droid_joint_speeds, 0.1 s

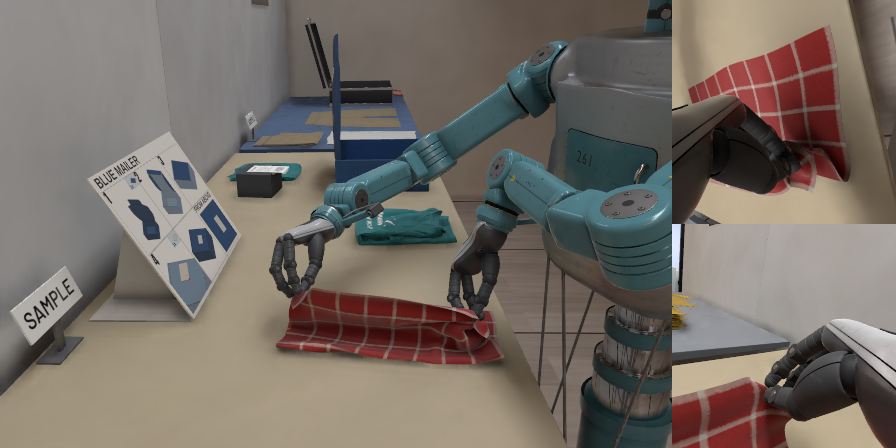R joints 53 29 -55 76 62 -18 24, 647 -73 93, 24 64 -73, 90 14 41, 0, tips 18 42 123, 25 55 125, 4 56 125. L joints 74 14 -93 115 40 -101 19, 389 53 67, 24 65 -72, -42 74 53, 0, tips 11 -52 120, 19 -48 123, 2 -56 126. Torso joints 296. Base. Camera 829 747 503, -27 -90 -34, -95 30 -2

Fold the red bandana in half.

[-0.13, 0.20, -0.20, -0.13, 1.90, 0.48, -1.73, 1.00, 0.000, 0.000, 0.000, 0.000, 0.000, 0.000, 0.000, 0.000, 0.000, -0.09, -0.44, -0.22, -0.40, -0.14, -0.18, 0.07, 1.00, 0.000, 0.000, 0.000, 0.000, 0.000, 0.000, 0.000, 0.000, 0.000, 0.011, 0.000, 0.000, 0.00]
